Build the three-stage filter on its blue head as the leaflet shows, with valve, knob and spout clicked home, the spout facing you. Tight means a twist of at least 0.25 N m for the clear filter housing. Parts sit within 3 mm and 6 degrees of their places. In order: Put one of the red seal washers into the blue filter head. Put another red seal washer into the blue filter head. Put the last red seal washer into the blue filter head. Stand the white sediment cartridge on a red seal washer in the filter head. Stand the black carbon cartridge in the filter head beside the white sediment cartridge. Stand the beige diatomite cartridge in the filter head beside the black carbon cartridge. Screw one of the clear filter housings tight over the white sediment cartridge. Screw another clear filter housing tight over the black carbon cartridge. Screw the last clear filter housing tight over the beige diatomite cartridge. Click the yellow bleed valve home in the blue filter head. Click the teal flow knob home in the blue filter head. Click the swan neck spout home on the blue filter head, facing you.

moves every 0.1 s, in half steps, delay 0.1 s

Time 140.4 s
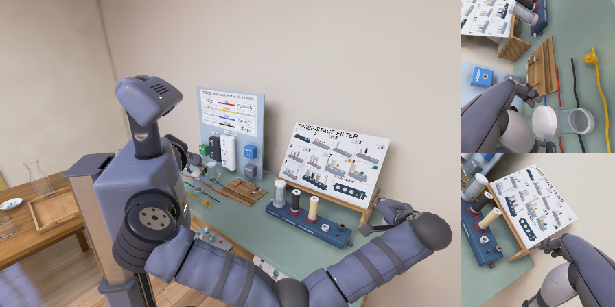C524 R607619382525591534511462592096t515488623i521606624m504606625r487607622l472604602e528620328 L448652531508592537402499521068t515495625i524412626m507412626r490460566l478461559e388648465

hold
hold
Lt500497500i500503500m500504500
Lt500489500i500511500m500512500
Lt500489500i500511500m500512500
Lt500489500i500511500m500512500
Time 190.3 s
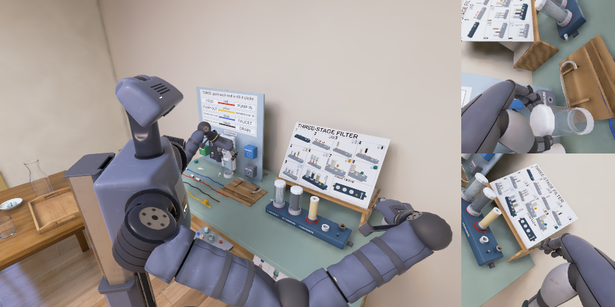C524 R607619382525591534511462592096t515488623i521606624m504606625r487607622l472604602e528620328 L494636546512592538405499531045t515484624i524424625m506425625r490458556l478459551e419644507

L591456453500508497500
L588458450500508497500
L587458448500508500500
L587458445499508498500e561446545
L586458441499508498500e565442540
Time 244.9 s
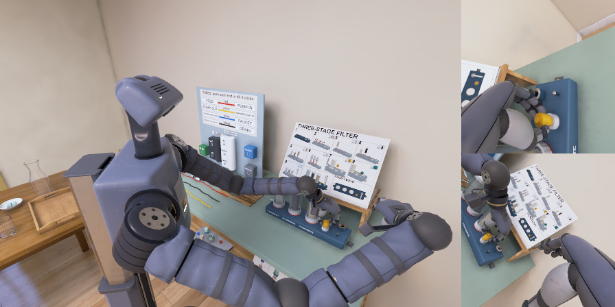C524 R607619382525591534511462592096t515488623i521606624m504606625r487607622l472604602e528620328 L594665440504597523401501511016t516469624i523437625m505439625r490457556l478458551e501638471

L498514501t500481494i499511497m500509496
Lt501479493m500510496
Lt501477492i498512496m500511495
L498510501
L498512501t502473490i498514495m500513495
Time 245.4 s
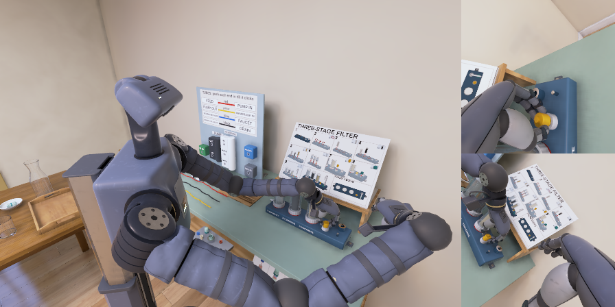C524 R607619382525591534511462592096t515488623i521606624m504606625r487607622l472604602e528620328 L594667440504597523401502512015t515469624i523438625m506439624r490457556l478458551e501638471

L498518501t503469487i498516494m500515493
L497524503t503468486i498517494
L495532504
L495534504t504468486
L495530504t505467485i497515494
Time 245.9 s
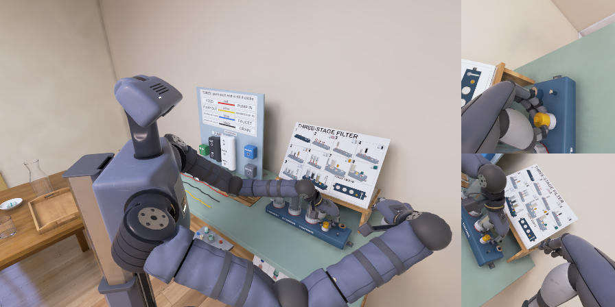C524 R607619382525591534511462592096t515488623i521606624m504606625r487607622l472604602e528620328 L594668440505597523401502512014t514468624i524439625m506439624r490457556l478458551e500639471

L495528504
L497522503
L498514501
L498508501
L499502498
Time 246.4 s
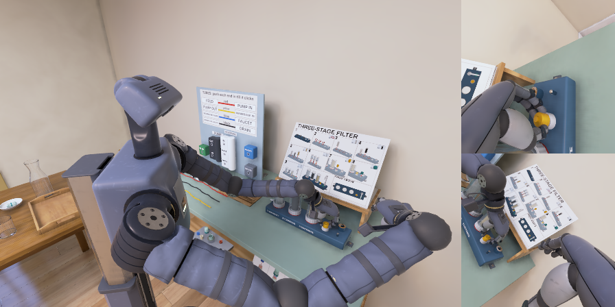C524 R607619382525591534511462592096t515488623i521606624m504606625r487607622l472604602e528620328 L594668440505597523401502512014t514467623i524438625m506438625r490457556l478458551e500639471

L499500498
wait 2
Lt503475490i498512496m499513495
Lt501491498i499504499m500505499
Lt500501500i500499500m500499500
Lt500502500i500498500m500498500
Lt500503500i500497500m500497500
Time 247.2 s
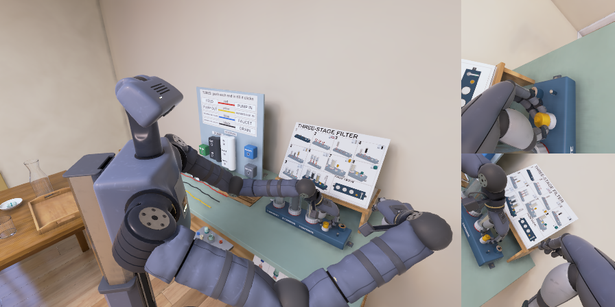C524 R607619382525591534511462592096t515488623i521606624m504606625r487607622l472604602e528620328 L594668440504597523401501511017t514469624i524437625m506437625r490457556l478458551e500638471

Lt500504500i500496500m500496500
Lt501505500i500495500m500496500r500502504l500502504
Li500497500m500496499r500501504l500501503
Li499500500m500498500r500502507l501502506
hold
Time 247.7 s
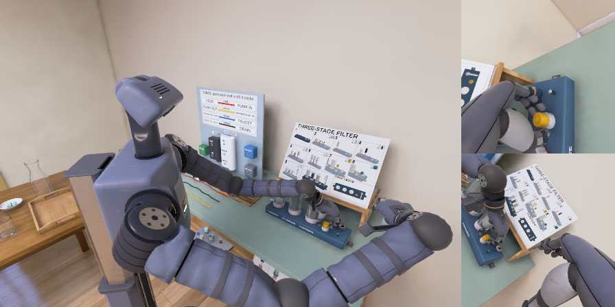C524 R607619382525591534511462592096t515488623i521606624m504606625r487607622l472604602e528620328 L594668440503597523401501512028t515474624i524431625m506432625r490459559l478460553e500639471

Li500501500r500500504l500500503
Lt500500501m500501500r500500502l500500502
Lr500500502l500500502
L498496501
L500480500500502500500r500500502
L501458502500504500500t500504500i500495500m500496500
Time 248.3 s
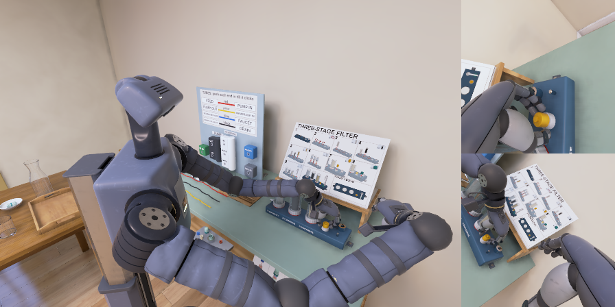C524 R607619382525591534511462592096t515488623i521606624m504606625r487607622l472604602e528620328 L594668440503597523401501512028t515475625i524432625m506432625r490459565l479461559e500638471

L503426500500506500500t500506500i500494500m500494500
L504402502502508499500
L508388504503508500500
L511388507501508502500
L516388510500506500500
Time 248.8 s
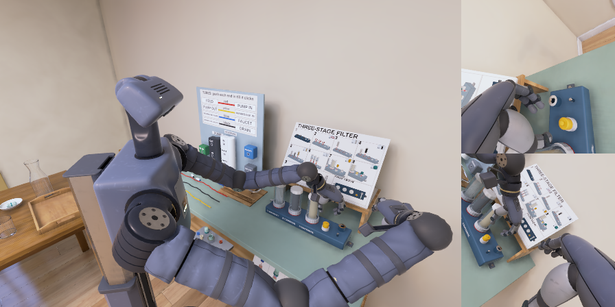C524 R607619382525591534511462592096t515488623i521606624m504606625r487607622l472604602e528620328 L595648441505597524401501517039t515481625i524426625m506426625r490459566l479461559e506631473

L520392517500504500500
L520406530e530436511
L516428547
L497462568500498500500
L474490584500496500500
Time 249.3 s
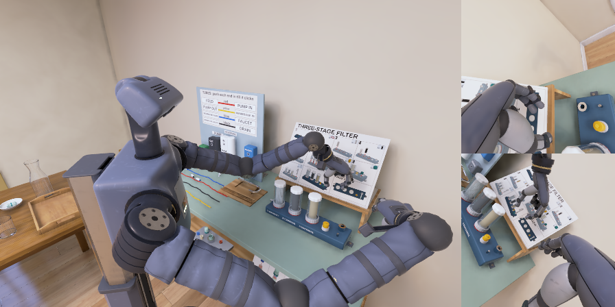C524 R607619382525591534511462592096t515488623i521606624m504606625r487607622l472604602e528620328 L600622447506597524402501520040t515481625i524426625m506426625r490459566l479461559e514616475

L452514589500494500500
L437524589498492501500
L427530584497488500500
L423532580497486500500
L422532575497484503500
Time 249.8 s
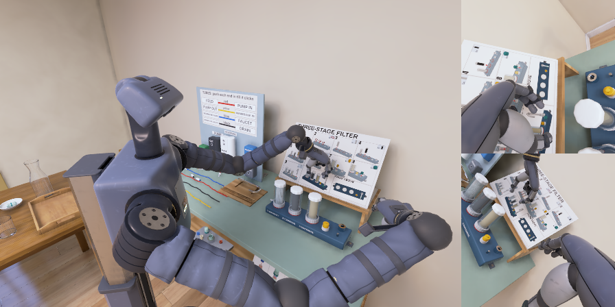C524 R607619382525591534511462592096t515488623i521606624m504606625r487607622l472604602e528620328 L587624470505597523401501514040t515481625i524426625m506426625r490459566l479461559e503623491

L422532575497480503500
L419530575496478501500
L417530575496476501500
L417530575494474502500
L417530572493472501500
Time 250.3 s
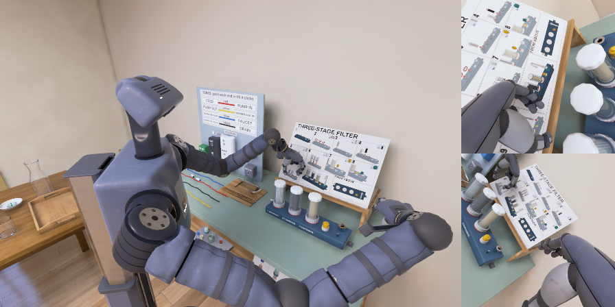C524 R607619382525591534511462592096t515488623i521606624m504606625r487607622l472604602e528620328 L566633490501598520400501496040t515481625i524426625m506426625r490459566l479461559e483633505

L417530572494468499500
L416528571494466499500
L416526571493466501500
L413526570493464501500
L413526570493462498500
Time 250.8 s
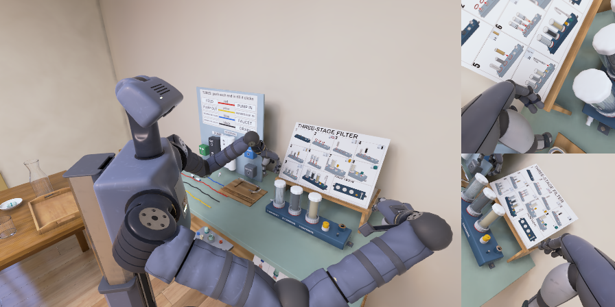C524 R607619382525591534511462592096t515488623i521606624m504606625r487607622l472604602e528620328 L543640509497599513405501467040t515481625i524426625m506426625r490459566l479461559e459638514

L413526570495462497500
L413524570495462497500
L412522569493462498500
L410520567493462498500
L410520567495462497500
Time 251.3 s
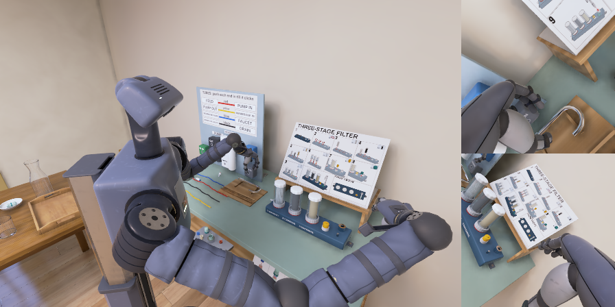C524 R607619382525591534511462592096t515488623i521606624m504606625r487607622l472604602e528620328 L520647527497600505422501437040t515481625i524426625m506426625r490459566l479461559e435642513

L409520569496462495500
L409518569495462494500
L409516569495462494500
L407514570496462495500
L407514570497464497500
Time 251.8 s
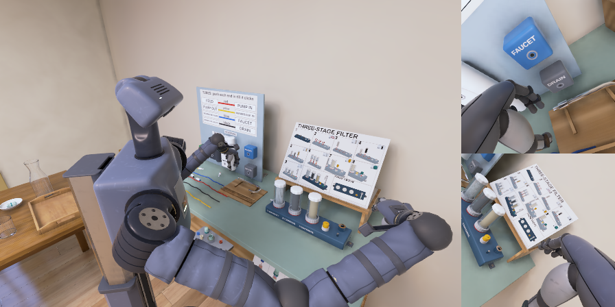C524 R607619382525591534511462592096t515488623i521606624m504606625r487607622l472604602e528620328 L496651545502600499448500414040t515481625i524426625m506426625r490459566l479461559e419648503

L409512569498466494500
L410510570498468494500
L410510570499468496500
L411508572499470496500
L413508573499472496500
